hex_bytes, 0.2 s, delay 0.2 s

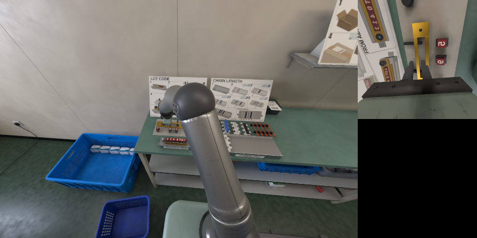R -63 602 585, 4 91 41, -9 41 -91, 19. Camera 652, 0 70 71, 100 0 0

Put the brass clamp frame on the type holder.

806802892800800800D3C
